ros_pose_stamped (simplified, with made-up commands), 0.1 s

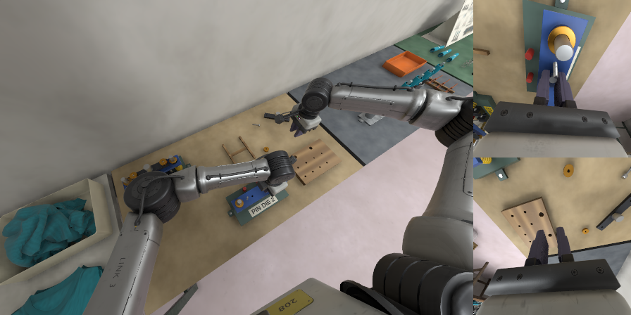R 469 -400 195, 0 0 -100, 100 0 0, 19. L 334 -205 122, 0 1 -100, -99 -11 0, 12. Base. Head -24 62. Camera 218 -26 699, 42 -19 -89, -41 -91 0
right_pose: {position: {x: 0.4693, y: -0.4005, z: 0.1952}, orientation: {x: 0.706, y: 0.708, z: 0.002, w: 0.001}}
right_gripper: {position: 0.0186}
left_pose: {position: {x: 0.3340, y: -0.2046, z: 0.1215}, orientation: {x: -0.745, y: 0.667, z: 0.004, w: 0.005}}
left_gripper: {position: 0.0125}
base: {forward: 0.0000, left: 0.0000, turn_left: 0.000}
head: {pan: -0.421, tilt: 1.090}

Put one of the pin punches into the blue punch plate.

right_pose: {position: {x: 0.4694, y: -0.4005, z: 0.1953}, orientation: {x: 0.706, y: 0.708, z: 0.002, w: 0.001}}
left_pose: {position: {x: 0.3338, y: -0.2045, z: 0.1150}, orientation: {x: -0.745, y: 0.667, z: 0.003, w: 0.005}}
left_gripper: {position: 0.0275}
base: {forward: 0.0000, left: -0.0001, turn_left: 0.000}
